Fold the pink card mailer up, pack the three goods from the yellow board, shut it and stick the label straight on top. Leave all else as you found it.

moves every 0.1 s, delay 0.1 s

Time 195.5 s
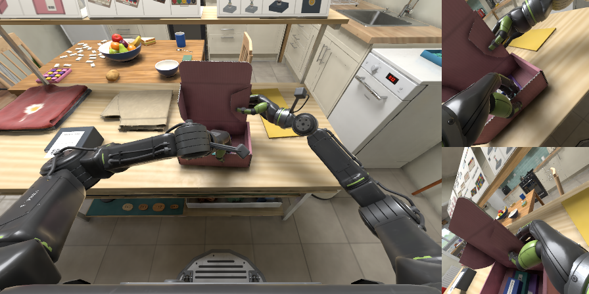C550 R516589369402517503504500600020t516528622i521563625m504563624r487563621l472563610e599600279 L502610331509600502470505405012t516466624i526437625m506441625r490457557l478459552e415583299 E500550

Rt500456499i499536500m500528502r500532500l500533497 Lt499531500i500471500m500473500r500504505l501503504
Rt501465496i500521500m501521501r500520500l500521497 Li498482500m500478500r500502505l501501505
Rt501483497i500506500m500514500r500511499l501509497 Lr500499503
Rt500505501l500504498 Lr500499503
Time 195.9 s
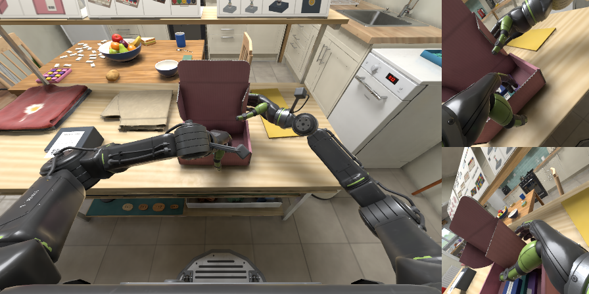C550 R516589369402517504504500600096t516483621i521597625m504593626r487595622l472594607e599600279 L502610331509600502470505405070t515496624i524409625m506411625r490459563l479461558e415583299 E500550

Rt499511503 Lm500498500r500500502l500500502
Rt499512503
Rt499508502l500500501 Lr500501501
Rt499506501
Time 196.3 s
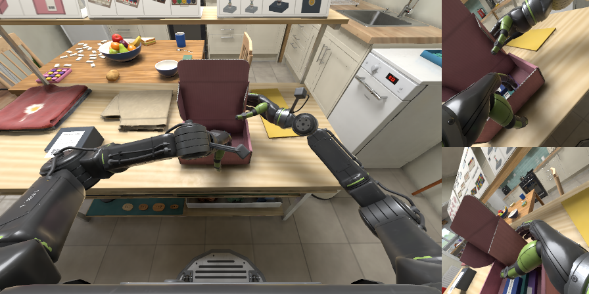C550 R516589369402517504504500600086t515495624i521595625m504596626r487596621l472597606e599600279 L502610331509600502470505405072t515497624i524409625m506410625r490459566l479461560e415583299 E500550

Rl501500500
Rl500501500
hold
L500498499
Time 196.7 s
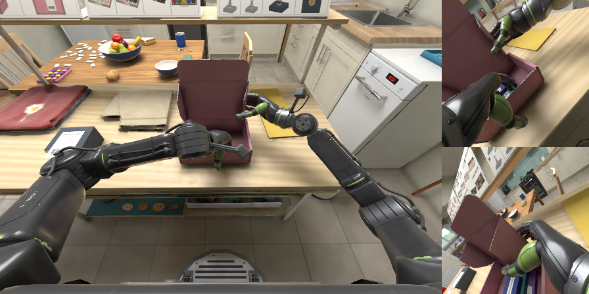C550 R516589369402517504504500600083t515498624i521595625m504596626r487596621l473597606e599600279 L502610331509600502470505405072t515497624i524409625m506410625r490460566l479461560e415582299 E500550

R502498498t500500501 L500488499e500492504
R505498496 L498476499e501485507
R507498495t500499500 L491464499e495481506
R508498495 L481458498500500499500e487478502
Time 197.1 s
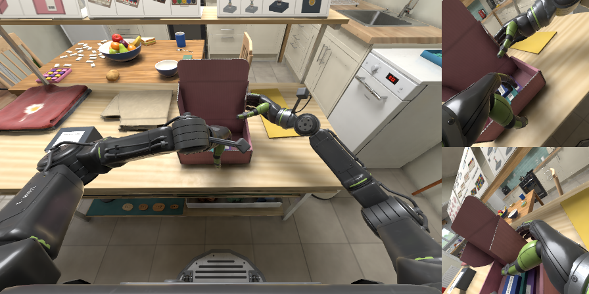C550 R518589368402517504504500600083t515497625i521595625m504596626r487596621l472597606e600600278 L500601331510600502470505405072t515497624i524409625m506410625r490460566l479461560e415577301 E500550

R513498493 L466470499497499492500
R521498490t500501500 L453487502494499484500
R532498493 L446497503492499480500
R540497500501499498500 L446498502492499480500
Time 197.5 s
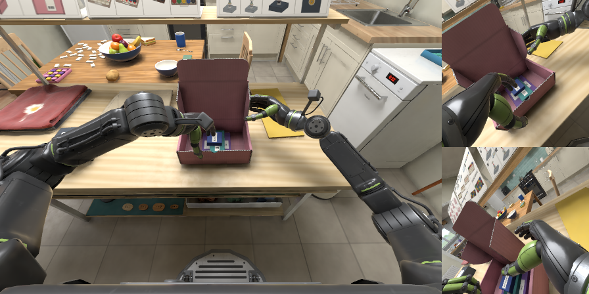C550 R527589366402517504504500600083t515497625i521595625m504596626r487596621l472597606e606599273 L483593331528596496473504404072t515497624i524409625m506410625r490460566l479461560e395576288 E500550

R540488508506492489500 L447498503492499480500
R532475512512484479500 L449498504492499480500
R527468514515480474500 L448499504492499480500
R523468513516480473500 L449500504492499480500
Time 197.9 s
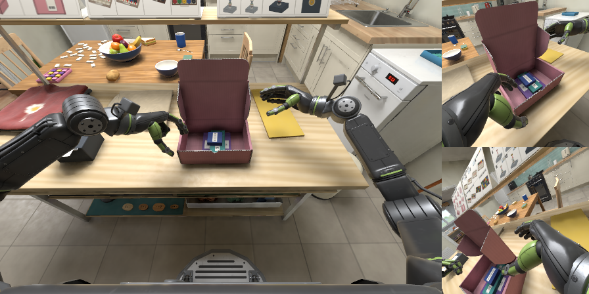C550 R543582370410542490483487598083t515498625i521595625m504596626r487596621l472597606e607589282 L462592332555582486475501403072t515497624i524409625m506410625r490460566l479461560e376572263 E500550

R504464511520482477500 L454501514493499478500
R481462509525483484500 L461503526494500477500
R469462509527484487500 L464505532494500477500
R467461509527484488500 L469506534494500478500
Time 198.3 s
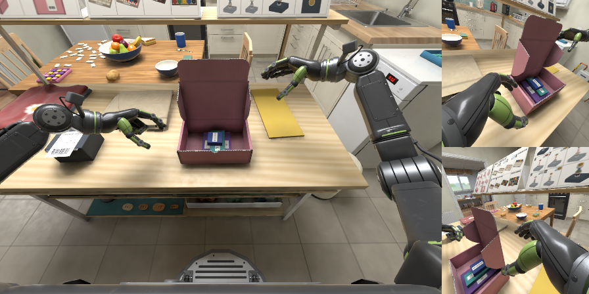C550 R539567375428569488453464581083t515498625i521595625m504596626r487596621l472597606e599576296 L444592342579558480476500403072t515497624i524409625m506410625r490460566l479461560e375575258 E500550

R467460509528484488500 L490511540490500483500
R468462508528484488500 L515515546485500488500e536520552
R469463508527484488500 L529517550483501491500e544511560
R470464507526484489500 L530517549483501493500
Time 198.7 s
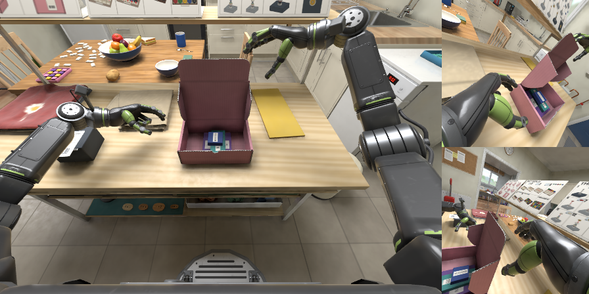C550 R525551380443582503428448547083t515498625i521595625m504596626r487596621l472597606e586563307 L446598361589534471474487404072t515497624i524409625m506410625r490460566l479461560e390584277 E500550

R461475502522486494500 L522511532488500496500
R450490495517488499500 L510503512
R444499492513489502500e472504506
R445500492511490503500
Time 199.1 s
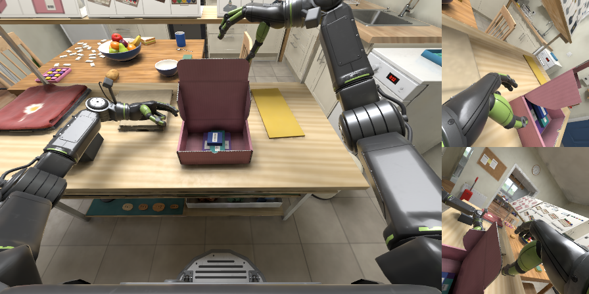C550 R505545379445582515420443517083t515498625i521595625m504596626r487596621l472597606e573558311 L451601369591527468473478406072t515497624i524409625m506410625r490460566l479461560e399584286 E500550

R464500495507493503500
R487501498
R501500499501500501500
hold
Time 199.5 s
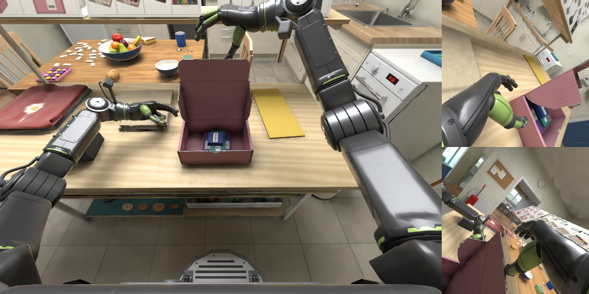C550 R495546379442580517420440508083t515498625i521595625m504596626r487596621l472597606e568559312 L452601370591527468474478406072t515497624i524409625m506410625r490460566l479461560e399584286 E500550

hold
R500498498
hold
hold
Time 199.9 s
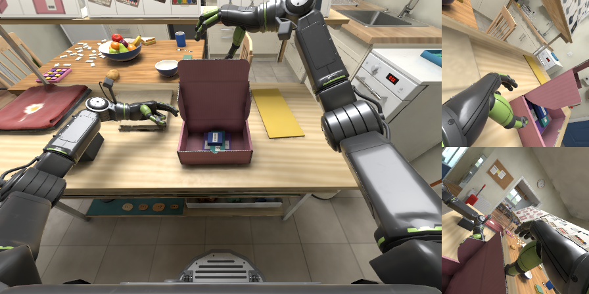C550 R495546379442580517420440508083t515498625i521595625m504596626r487596621l472597606e568559312 L451601370591528468474478406072t515497624i524409625m506410625r490460566l479461560e399584286 E500550

L502499498
R502499498
hold
hold
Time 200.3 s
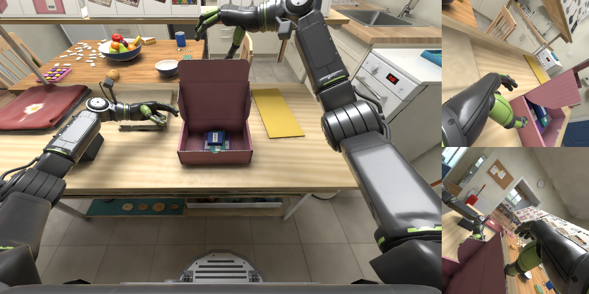C550 R495546378442580517420440508083t515498625i521595625m504596626r487596621l472597606e568559312 L452601369591528468473478406072t515497624i524409625m506410625r490460566l479461560e399585286 E500550

R491499498500499500500 L513500498500499500500
R481499496501498501500 L526502496500498500500
R477498495501498501500 L532503495500497500500
R478499496501498500500 L529504494500497500500
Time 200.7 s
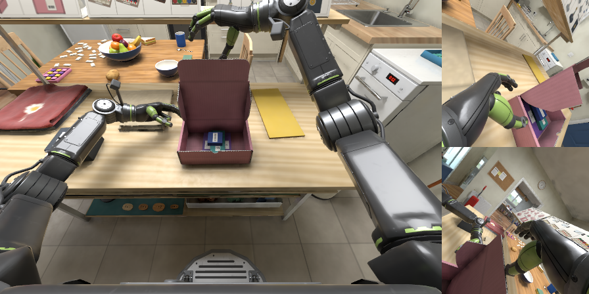C550 R489546378441579516421439506083t515498625i521595625m504596626r487596621l472597606e564559313 L460602369591527470476478406072t515497624i524409625m506410625r490460566l479461560e399587285 E500550

R478498496501498500500 L521506491
R478499496501497501500 L511508488500500500500
R478499496501497501500 L504508490
R479498492501498501500 L502508494
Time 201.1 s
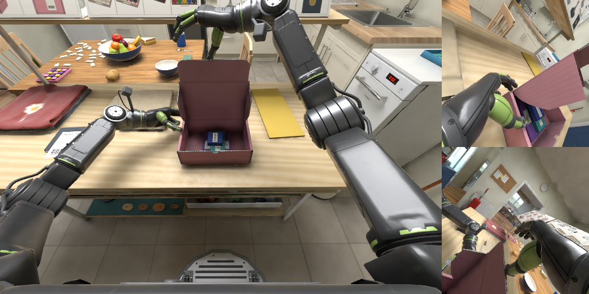C550 R478546376440579515421439502083t515498625i521595625m504596626r487596621l472597606e557557313 L466606365592527471477478405072t516497624i524409625m506410625r490460566l479461560e398590282 E500550

R488499475500498501500 L501507496
R498501457498498500500e522526496 L502508495
R504505449497498500500t501500499e529528494 L503507495t494501500
R503511448496497500500e525528492 Lt491501500
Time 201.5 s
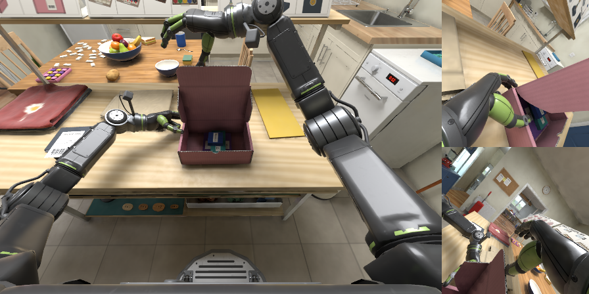C550 R475547361439579512421439501082t514498625i521595625m504596626r487596621l472597606e564566312 L466608364592527471477477405073t523497624i524409625m506409625r490460566l479461560e399591281 E500550

R502517451496497500500e519528491 Lt488500500
R501522454496497500500e518528489 Lt486500500
R501526457496496500500 Lt485500500
R501531460496496501500t503499500 Lt484499500
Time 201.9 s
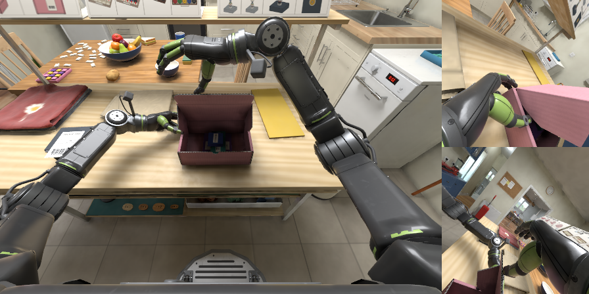C550 R476556341439579505421439501082t513498624i521595625m504596626r487596621l472597606e572578307 L466608364592527471477477405073t522498625i524409625m506409625r490460566l479461560e398591281 E500550

R502536464495497501500 Lt482499499
R502540468495497500500t503499501 Lt481499499
R501542473496497500500 Lt481499498
R501545478496497500500 L501505497502500501500t480499498
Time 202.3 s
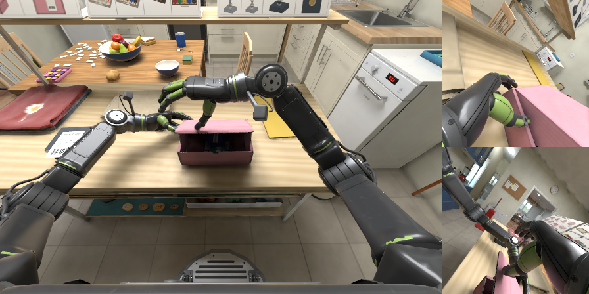C550 R476573327438579497421438501082t515498625i521595625m504596626r487596621l472597606e577592299 L466607365592526471477477405073t520497625i524409625m506409625r490460566l479461560e398591282 E500550

R501546483496497500500t502498500 Lt479499498
R501544488497497500500 Lt479498498
R500540492497497500500 Lt478498497
R500536495496497500500 Lt478498497
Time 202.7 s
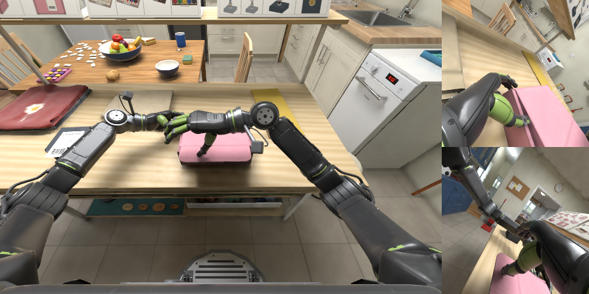C550 R476592321439578491421439501083t516498625i521595625m504596626r487596621l472597606e579602290 L466607365592526472477477405073t519497625i524409625m506409625r490460566l479461560e398591282 E500550

R500532498496497500500t501499499 L501507498t477498497
R501529503496497500500 Lt477498497
R500531505497498500500 Lt476498497
R499533504t499494499 Lt476497497
